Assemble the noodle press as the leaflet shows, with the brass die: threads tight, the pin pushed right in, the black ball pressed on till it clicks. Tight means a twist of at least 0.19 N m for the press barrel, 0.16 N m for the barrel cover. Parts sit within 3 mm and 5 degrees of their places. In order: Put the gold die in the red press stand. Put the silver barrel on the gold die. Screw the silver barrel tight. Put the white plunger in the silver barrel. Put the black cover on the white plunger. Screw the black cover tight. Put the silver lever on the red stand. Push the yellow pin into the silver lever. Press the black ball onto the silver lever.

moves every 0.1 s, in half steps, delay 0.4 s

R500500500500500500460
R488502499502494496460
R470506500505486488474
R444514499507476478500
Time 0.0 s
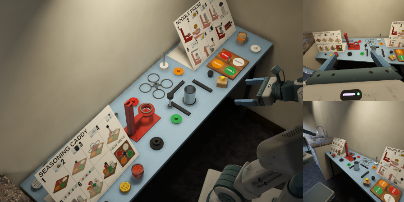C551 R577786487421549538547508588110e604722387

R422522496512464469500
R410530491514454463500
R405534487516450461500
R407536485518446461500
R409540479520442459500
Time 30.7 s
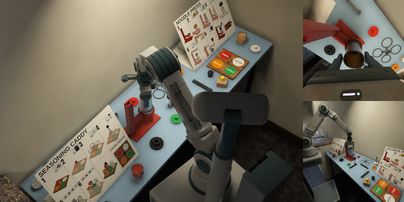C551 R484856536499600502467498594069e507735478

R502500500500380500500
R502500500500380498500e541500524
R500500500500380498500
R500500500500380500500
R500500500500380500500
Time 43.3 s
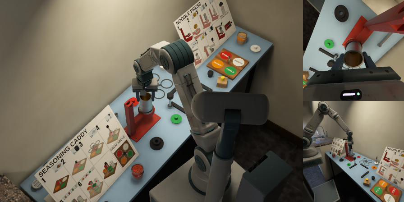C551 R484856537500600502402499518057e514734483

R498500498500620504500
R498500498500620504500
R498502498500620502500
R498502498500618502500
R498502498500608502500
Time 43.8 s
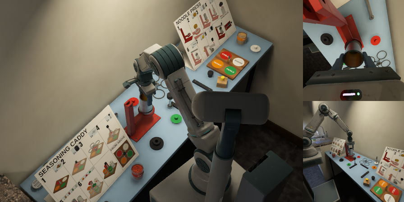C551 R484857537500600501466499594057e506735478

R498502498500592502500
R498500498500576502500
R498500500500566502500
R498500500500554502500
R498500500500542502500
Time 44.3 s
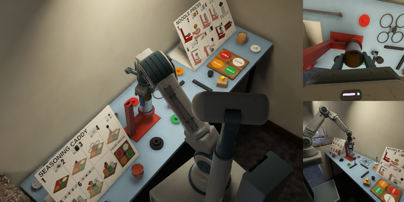C551 R485857536499600501558499581057e498738473

R498500500500532502500
R498500500500528502500
R498500500500520502500
R498500500500514502500
R500500500500494500500
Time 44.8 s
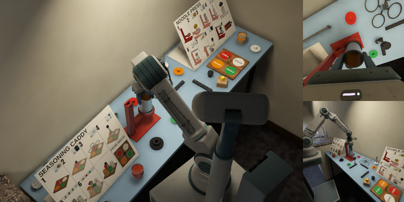C551 R485857536500600502586500551057e494739471

hold
hold
hold
hold
R500500500500496500522
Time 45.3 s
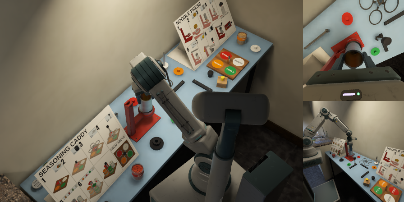C551 R485857536500600502590500543057e492740470

hold
R500500500500498500500
hold
R500490500
R500472500
R502456504
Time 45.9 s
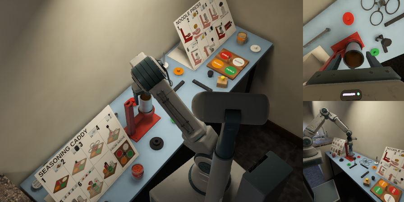C551 R484857536500600502589500545079e493740470

R503450510502500502500
R510456531506500504500
R521466563512498507500
R529482594517496511500
R534496616523496513500
R537508624525496515500
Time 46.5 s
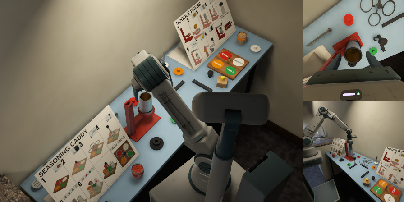C551 R485850537499600502589500545079e495737468

R539514628525496515500
R539520628525494515500
R539522628527494513500
R537524626527496513500
R537526626527496515500
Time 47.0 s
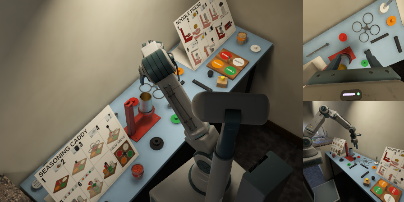C551 R492846563488598519588502548079e504739482

R537530624527496515500
R537532624527496513500
R532532614523496511500
R527532600521498511500
R518528575516498509500
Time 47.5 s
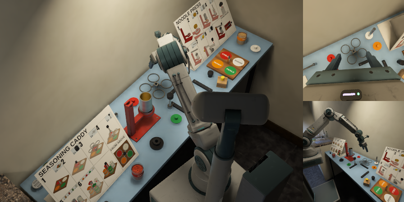C551 R501852595475589538586501552079e518751503

R511522551512498507500
R503514528
R501508512
hold
hold
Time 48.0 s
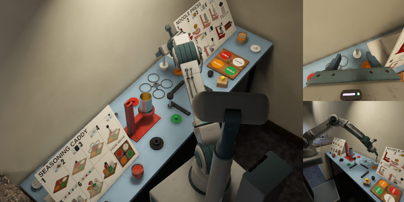C551 R508858618468580551585500553079e528764514

hold
R498516504502502500460
R495534510502502500460
R491550514500502502460
R491550518500502502484
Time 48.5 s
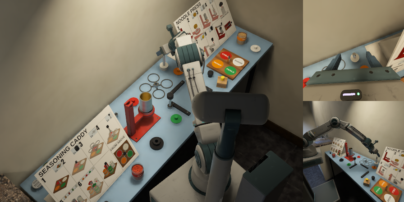C551 R508860622466578553584500554079e530768517

R491542516
R493530512
R496514506
hold
R500498500
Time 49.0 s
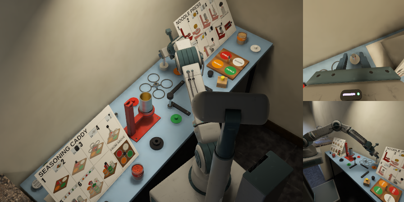C551 R506870625466577554585501553033e530775520

hold
hold
R500500500
hold
hold
R500500500500500500473
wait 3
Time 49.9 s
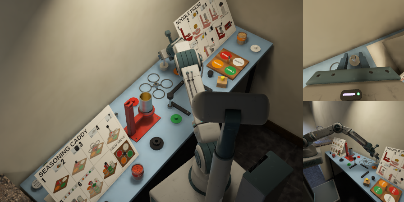C551 R506873626466577554585501553033e530780521

R500490500
R500472500
R500456498
R500452496
R495454484500496498500
R488454463498490498500
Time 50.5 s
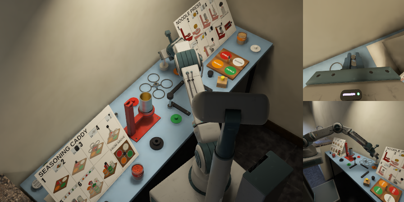C551 R506872626466577554585501553013e529778520

R479446435496482496500
R475438411496474496500
R470434394496470496500
R468432386496468498500
R466434382494466498500
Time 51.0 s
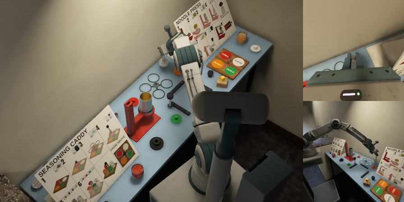C551 R504860621465578552583500556013e529766515

R464436380496466498500
R464438380496466498500
R464440378498466500500
R466442378498464502500
R466444378500464502500
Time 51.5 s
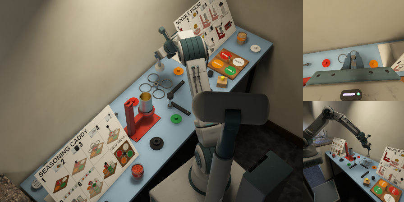C551 R497844594456581539565499576013e532742500

R464446378500464504500
R463450376500464504500
R466460382500468506500
R470474392502470506500
R476494419502478506500
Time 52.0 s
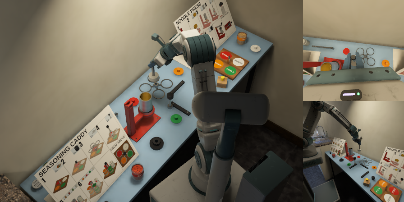C551 R489830564446581524540499591013e536726481

R485510449500484504500
R493516478500492502500
R498512492
hold
hold
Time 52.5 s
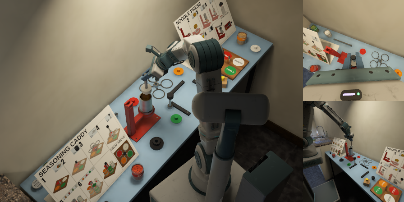C551 R482823538438578511517499598013e539719469

hold
hold
R502504500
R502518500
R502536500
R500554502
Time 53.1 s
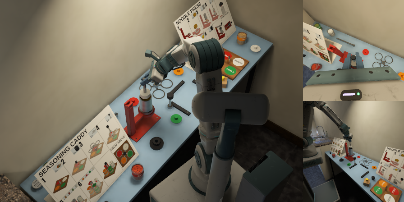C551 R482825536438578510515499599013e539720470

R500564502
R500568500
R500564498
R502552498
R502536500
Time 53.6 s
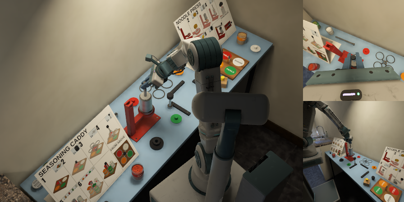C551 R482835537438578510515500599013e538723477

R500518500
hold
hold
hold
R500500500500500500540
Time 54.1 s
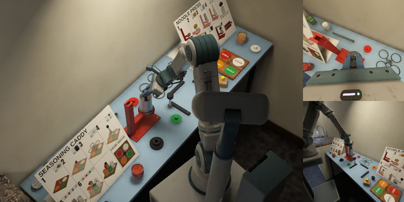C551 R482847536438578510515500599013e537728485

R500500500500500500540
R500500500500500500540
R500500500500500500536
hold
hold
R504492498
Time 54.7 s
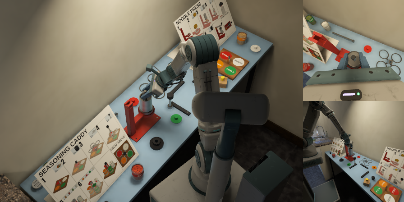C551 R482847536438578510515500599049e537729485

R512474497
R522458493500500498500
R529448488500500496500
R532458472501496486500
R531484450501490474500
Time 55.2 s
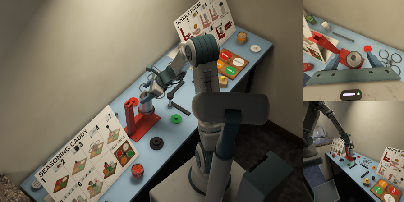C551 R482846536438578510515500599085e538727484

R528520425500486460500
R527552409501482450500
R523578403499480446500
R521596405497480446500
R516610417497482452500
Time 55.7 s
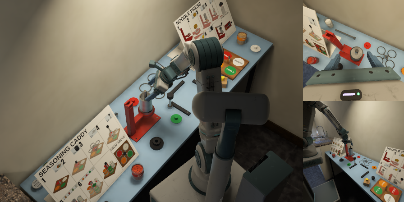C551 R490838529447585508511497599085e537720470

R512618431496484460500
R509616446498488468500
R508606462497492478500
R505584478499496488500
R503560490
